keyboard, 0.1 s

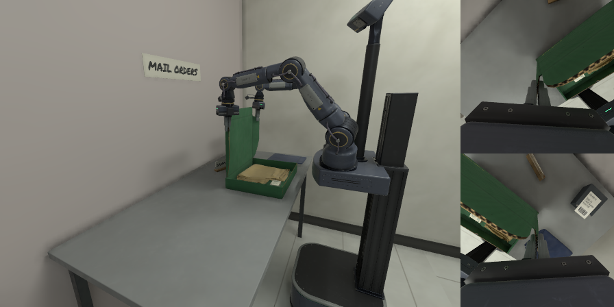R 187 169 1518, -9 100 -2, -28 0 96, 3. L -18 169 1105, -4 100 8, 93 0 37, 3. Base. Camera 520, -1 27 96, 100 2 0

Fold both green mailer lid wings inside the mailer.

R> s2 e3 L> d2 w1 q3
